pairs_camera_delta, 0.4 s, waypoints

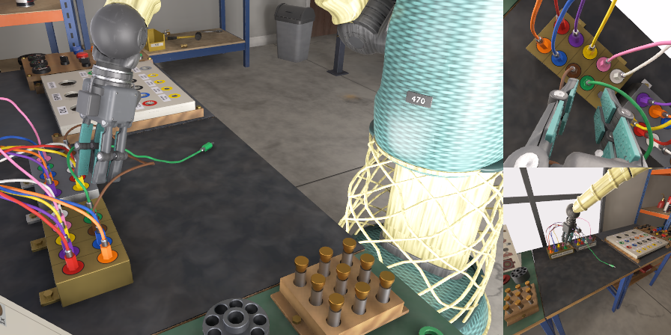R -264 1 765, -22 95 22, -80 -30 51, 35. Base. Camera 531, 0 -86 -51

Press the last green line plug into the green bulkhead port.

position x=+12 y=-92 z=-30 rotation rx=+0.0 ry=+0.0 rz=-0.1 | base forward=+0 left=+0 turn_left=+0.0
